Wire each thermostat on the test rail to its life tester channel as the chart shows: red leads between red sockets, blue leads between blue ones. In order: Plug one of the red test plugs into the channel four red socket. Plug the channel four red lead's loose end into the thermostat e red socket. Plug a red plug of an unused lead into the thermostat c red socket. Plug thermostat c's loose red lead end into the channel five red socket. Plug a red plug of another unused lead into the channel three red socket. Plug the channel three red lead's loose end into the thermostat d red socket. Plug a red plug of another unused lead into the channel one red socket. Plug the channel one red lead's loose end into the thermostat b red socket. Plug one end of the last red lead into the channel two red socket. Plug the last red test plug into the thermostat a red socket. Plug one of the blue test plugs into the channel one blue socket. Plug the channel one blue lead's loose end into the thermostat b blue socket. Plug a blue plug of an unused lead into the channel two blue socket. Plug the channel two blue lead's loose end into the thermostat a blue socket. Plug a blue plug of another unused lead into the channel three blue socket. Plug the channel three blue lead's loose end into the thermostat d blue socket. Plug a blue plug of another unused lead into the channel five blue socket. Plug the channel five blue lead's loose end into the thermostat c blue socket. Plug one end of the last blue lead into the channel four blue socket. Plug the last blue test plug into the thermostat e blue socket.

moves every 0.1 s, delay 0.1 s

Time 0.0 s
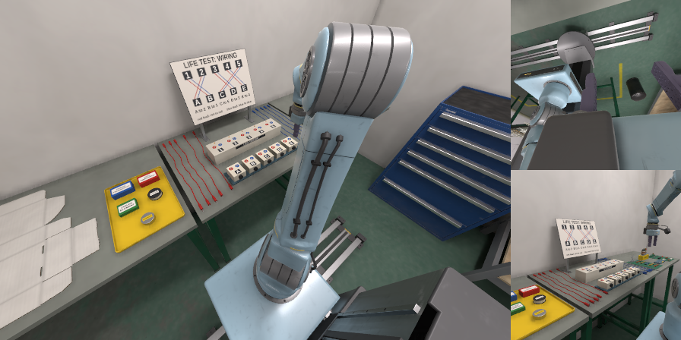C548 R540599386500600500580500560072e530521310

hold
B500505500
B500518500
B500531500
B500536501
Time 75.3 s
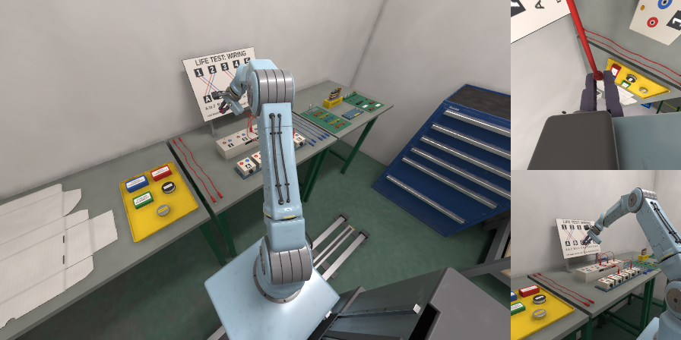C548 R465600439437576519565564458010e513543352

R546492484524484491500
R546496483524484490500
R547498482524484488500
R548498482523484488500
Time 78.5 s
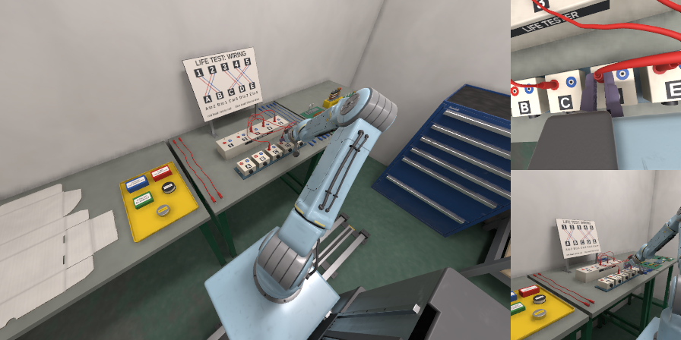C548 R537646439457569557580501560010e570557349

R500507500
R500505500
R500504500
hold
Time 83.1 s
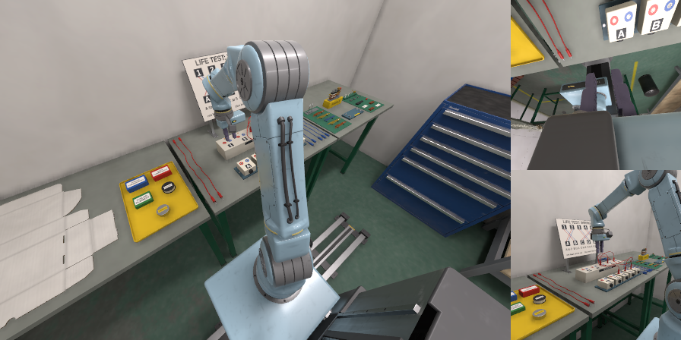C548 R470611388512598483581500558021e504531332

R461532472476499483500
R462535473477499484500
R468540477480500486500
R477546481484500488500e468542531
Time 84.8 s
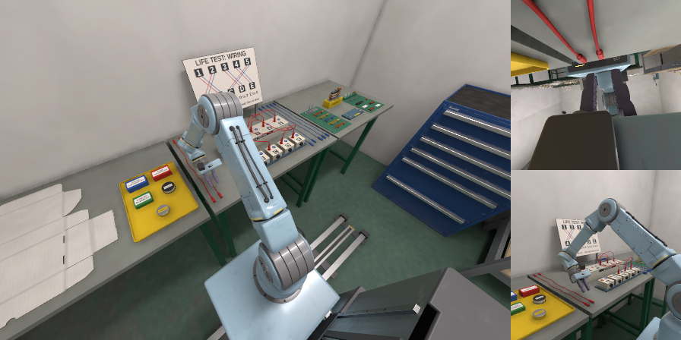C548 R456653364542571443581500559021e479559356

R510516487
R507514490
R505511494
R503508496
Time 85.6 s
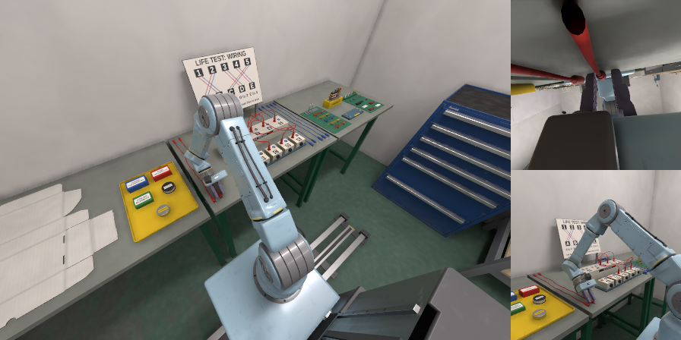C548 R461661358542571443581500559021e479561357

R500501500500500500480
hold
hold
hold
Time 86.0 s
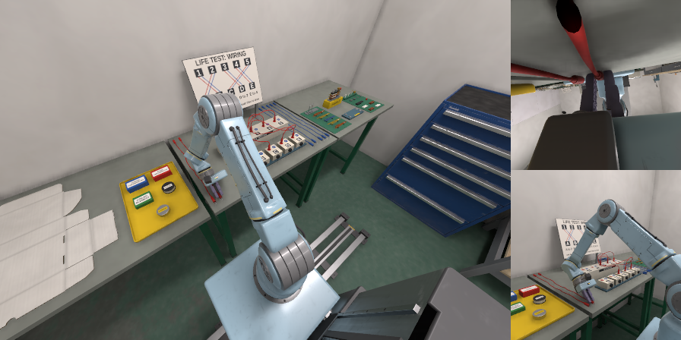C548 R461661358542571444580500559011e479561357

hold
hold
R501488499
R503474497
R504461495501502501500
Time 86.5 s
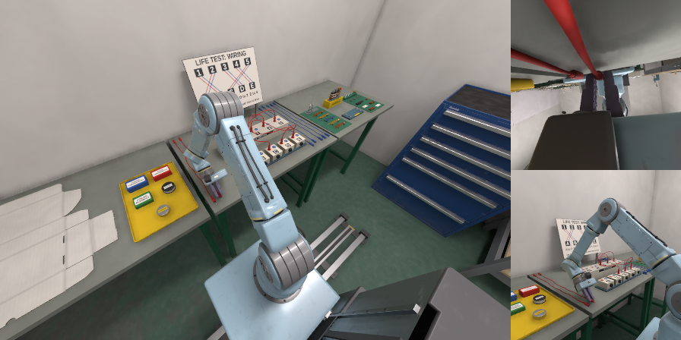C548 R461656357542571444580500559010e481556354

R504455495503504502500
R508450496506508503500
R515447498509513505500
R525450504513517507500
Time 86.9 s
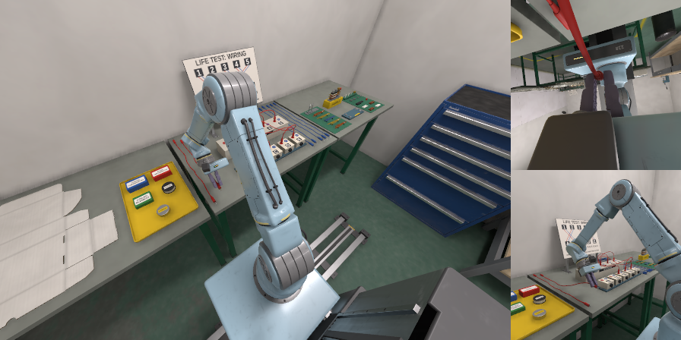C548 R465634356531578446587499549010e492539341

R534456509515519507500
R541466514517519506500
R547472518520519506500
R549475521523518505500
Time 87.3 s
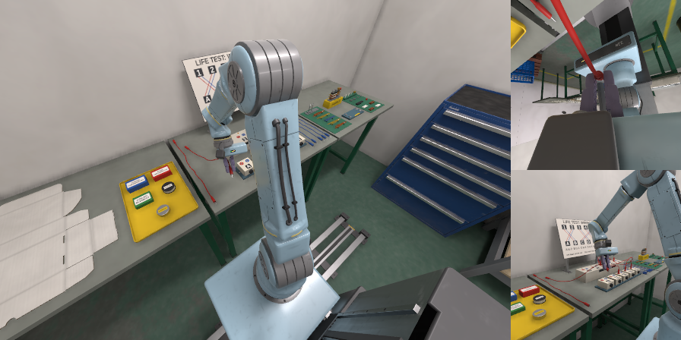C548 R483618362508593464598499521010e509525320

R546476526524515503500
R534475536525510502500
R518475548526505502500
R494481554526499502500
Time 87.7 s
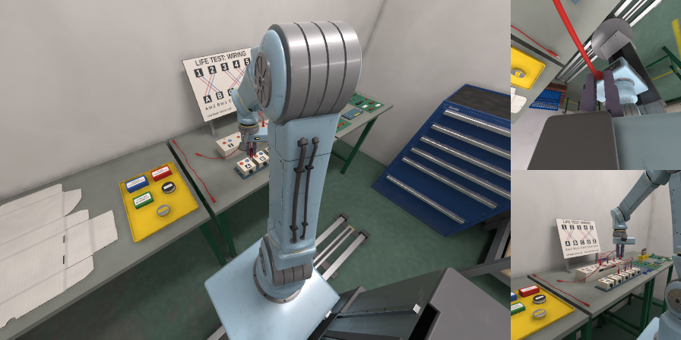C548 R498607377500600500600500505010e516520307

R474487556526494502500
R464491553525489502500
R461493552525484504500
R458494551523481506500
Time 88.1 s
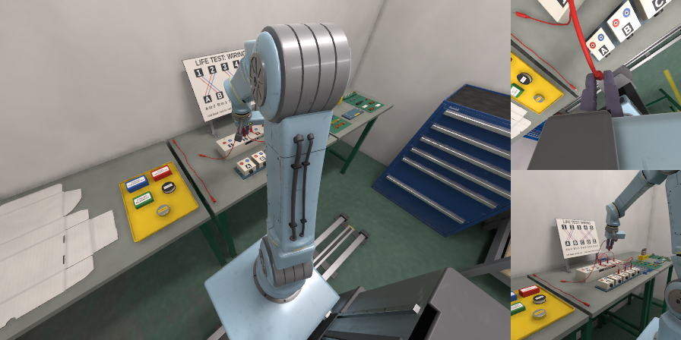C548 R485602401493593536598500520010e513522312

R457496551521480507500
R457501550519480507500e502514538
R458508549517480507500e507518546
R464522541513483508500
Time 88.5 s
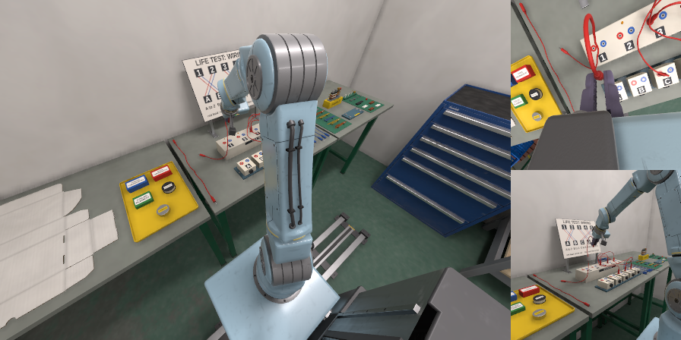C548 R468602422471578555588499547010e513527327

R471537532510486507500
R482547518506491505500
R491549506503496503500
R496544500501498501500
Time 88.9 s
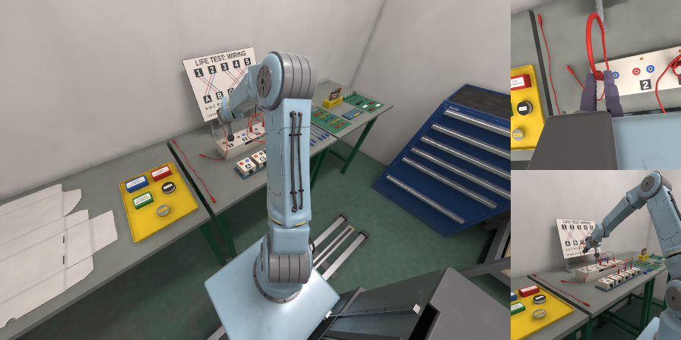C548 R460620431458570558581500559010e517538346

R498537499
R499527499
R499517499
R499509500
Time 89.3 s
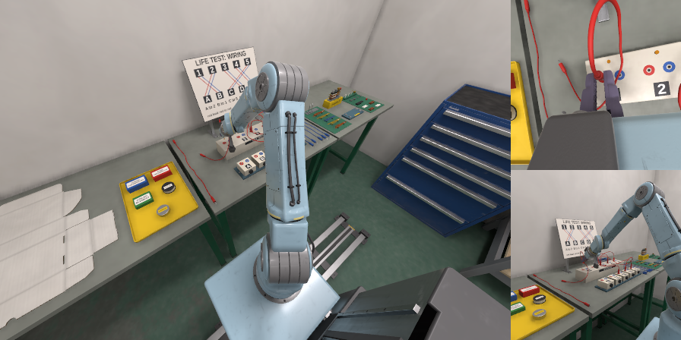C548 R459632431458570558581500559010e516543352

hold
hold
hold
hold
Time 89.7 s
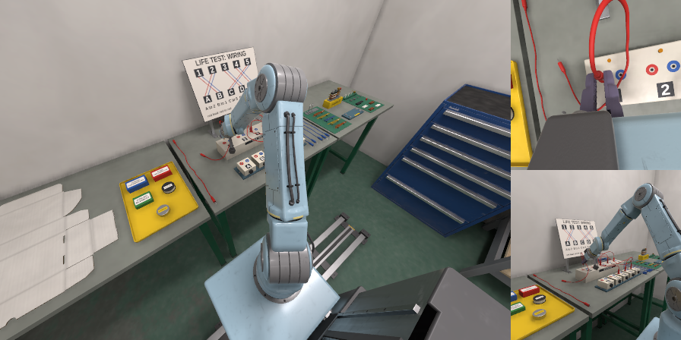C548 R459633431458570558581500559010e516543352

hold
hold
hold
hold
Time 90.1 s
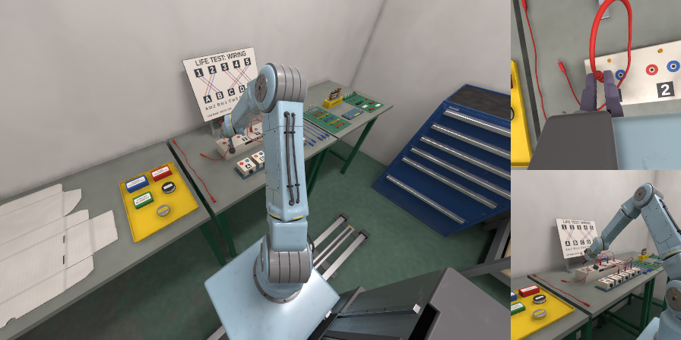C548 R459633431458570558580500559010e516543352

R501505499
R501510499
R501512500
R500510500
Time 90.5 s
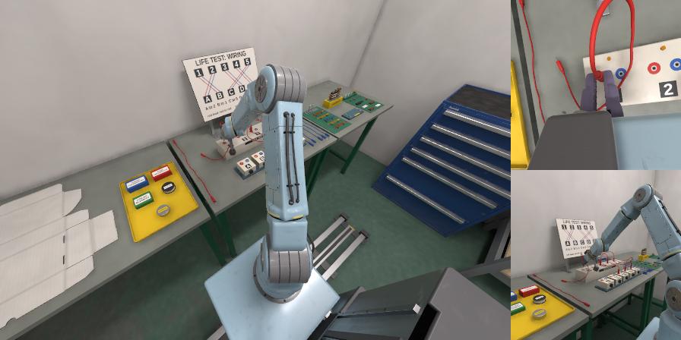C548 R459637431458570558580500559010e516545354

R500508500
R500507500
R500507500
R500507499
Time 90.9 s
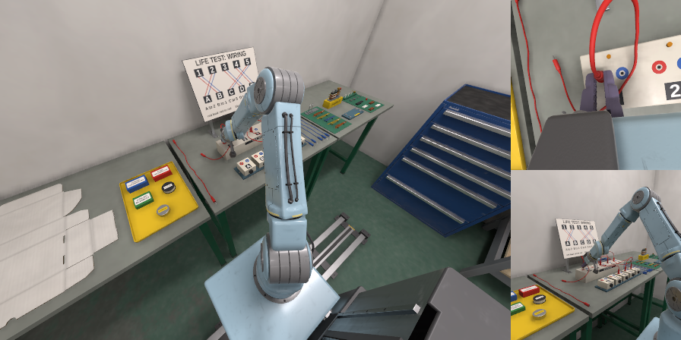C548 R459640432457569558580500559010e515546356

R500506499500501500500
hold
hold
hold
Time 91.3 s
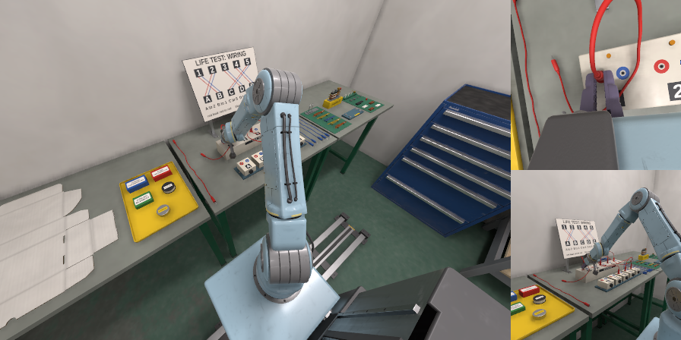C548 R459641432458569559581499559010e514547356

hold
hold
R501504499
R501507499
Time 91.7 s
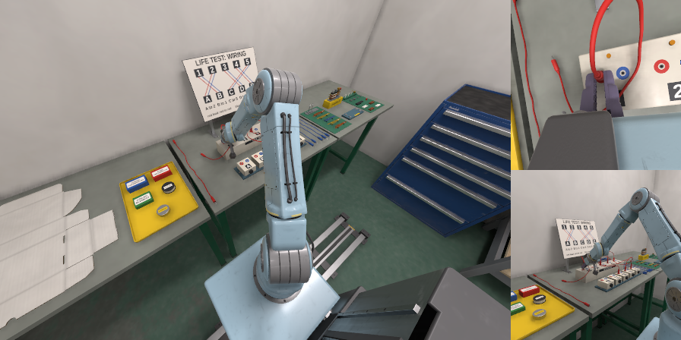C548 R459641432458569559581499559010e514547356

R500510499
R500512499
hold
R501505499
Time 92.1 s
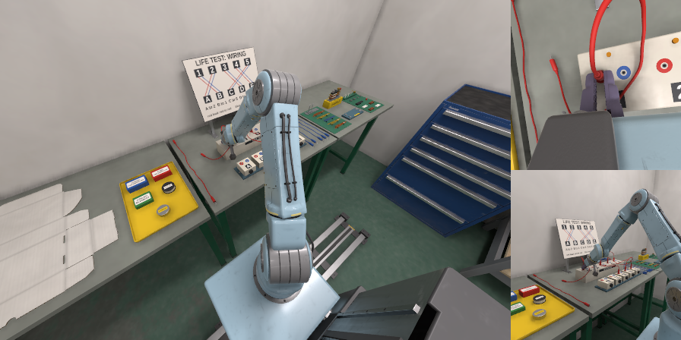C548 R459642432457568560581499559010e514548357

R501502499
R501499499
R501498499
hold
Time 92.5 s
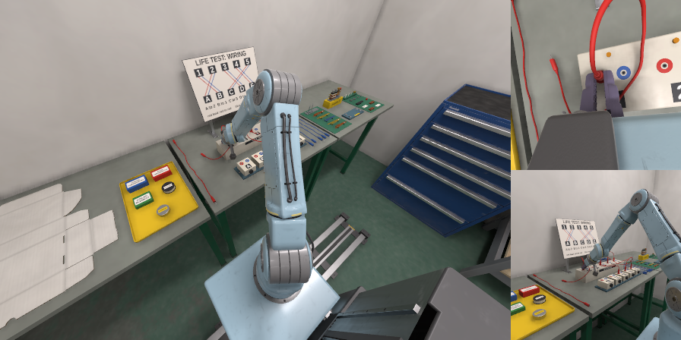C548 R459642431458569559581500559010e515547357

hold
R501498499500500500510
hold
hold
hold
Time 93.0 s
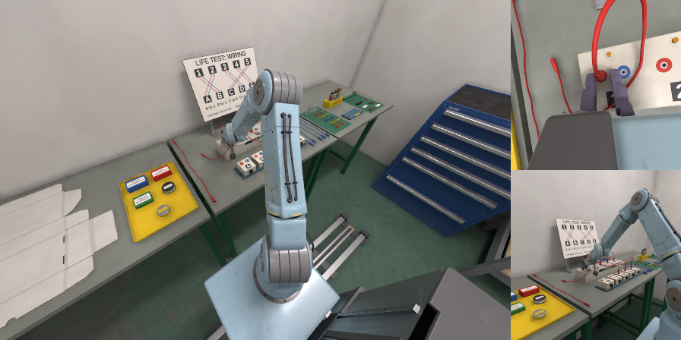C548 R460642431458569559581500559021e515547357

R501495498
R502487493
R504477490
R505468491
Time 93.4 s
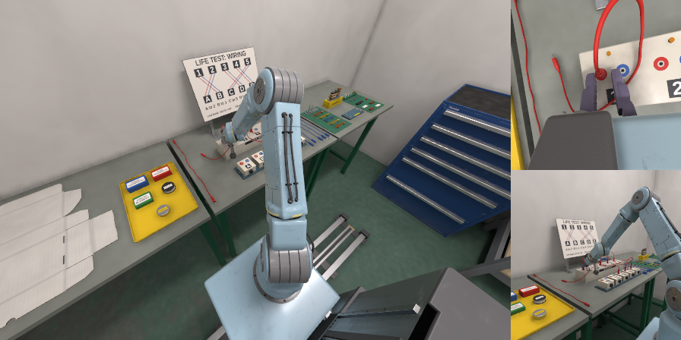C548 R460638429458569558581500559021e516543352

R505458493
R503449496
R501446498499501501500
R500451499498503502500
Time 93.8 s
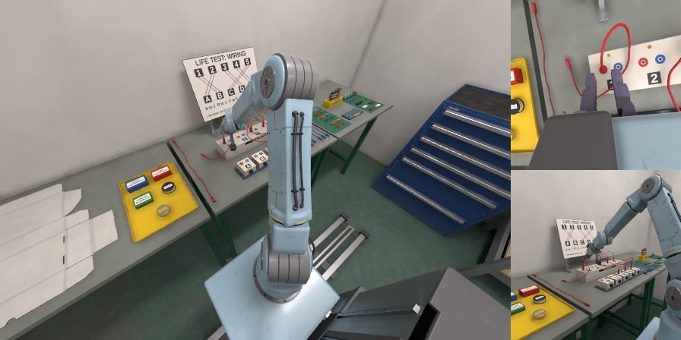C548 R462615427458569559581501558021e520534340

R498460497496508505500
R496469495493515509500
R494476491491520513500
R492483488491522515500
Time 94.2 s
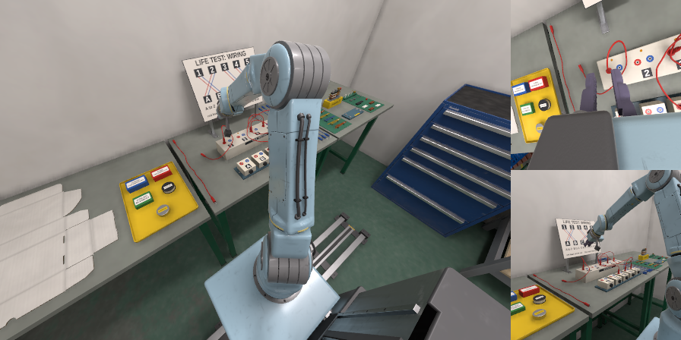C548 R461601425460569560589513544021e515528329

R491488485491523515500
R490493484491523515500
R490498485491522515500
R491501486491522516500
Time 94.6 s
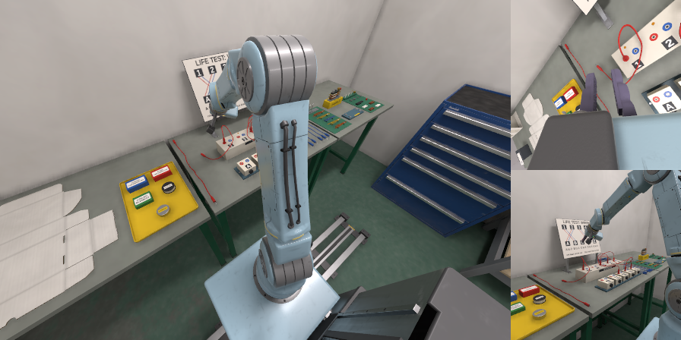C548 R457597418465569563592539508021e506525320

R490503487491522516500
R490506488491523517500
R490509490491523517500
R491512493491522518500
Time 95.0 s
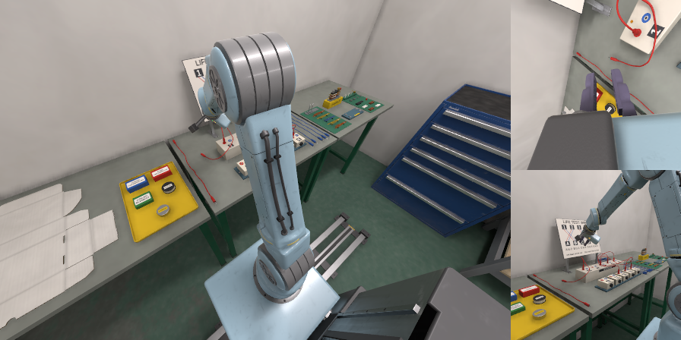C548 R453599412469570565575560471021e497525314

R492514496492521518500
R493516499492522518500
R493517500491521519500
R495517502491520520500
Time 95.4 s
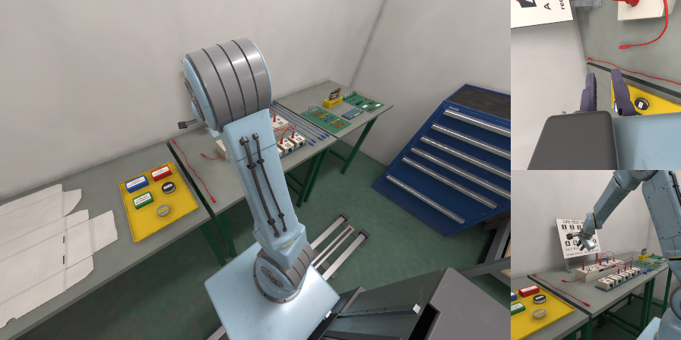C548 R449605411471570565542571443021e491527314

R497518504491519520500
R495518504490519520500
R496519505489518521500
R496519504489517521500
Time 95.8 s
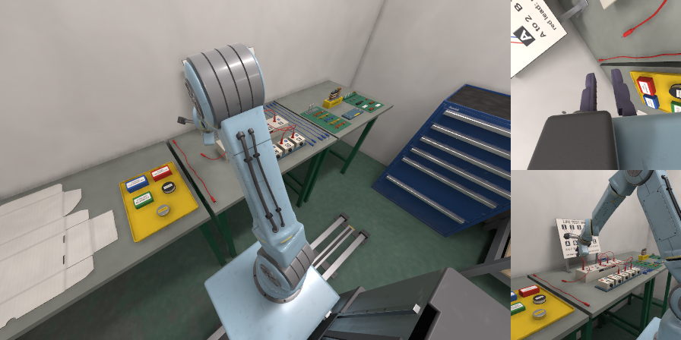C548 R447614413468571563494565424021e492529323

R497519504489516520500
R495521503488515520500
R496522504487515521500e527513534
R496524504486514521500
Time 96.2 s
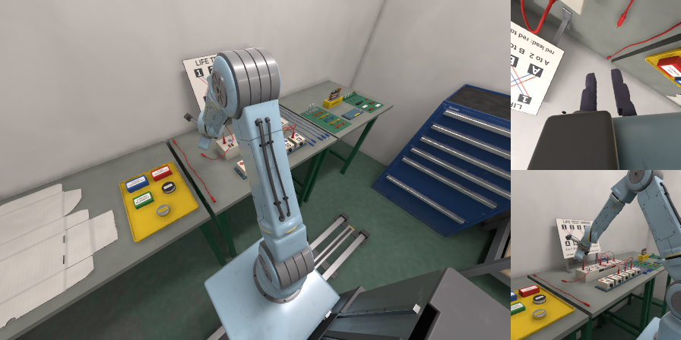C548 R445622414462571559461546420021e502533336

R495528503485513520500
R496530503485512519500
R496532503486511517500
R494532506489508512500
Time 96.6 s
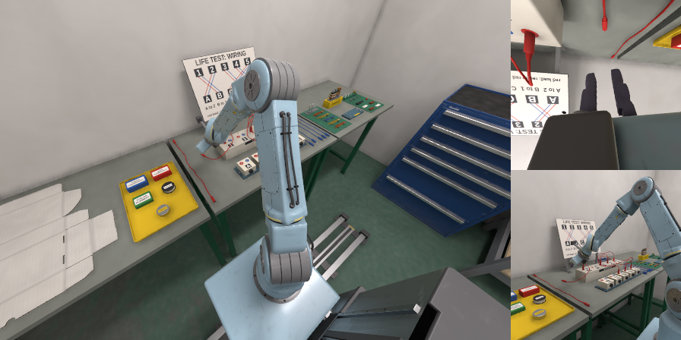C548 R443635416452571552436513424021e515544354

R490531508493505508500
R489526508497502504500
R492519508
R496510504
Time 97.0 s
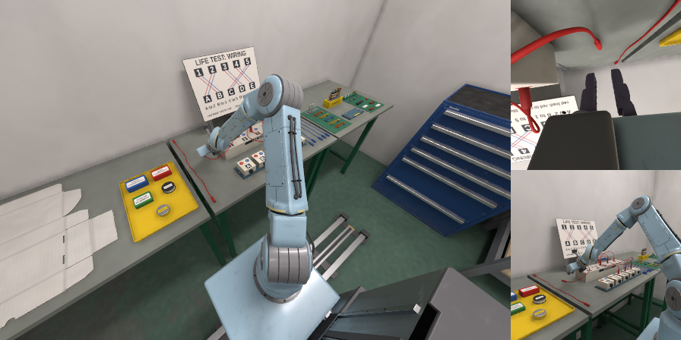C548 R439647419449570549430499428021e517556365

R499503501
hold
hold
R494507506500498500500
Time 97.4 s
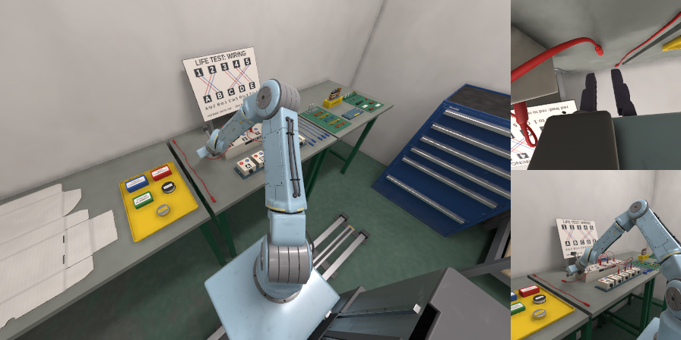C548 R439649420449570549431499428021e517557365

R488515512500496500500
R485519514499496500500
R487518513500497500500
R489516510500498500500
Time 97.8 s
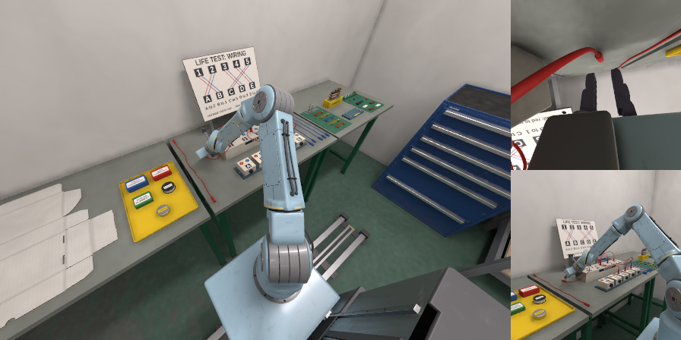C548 R434655425446571546434499425021e512565371

R491514508
R493510505
R496509504
hold
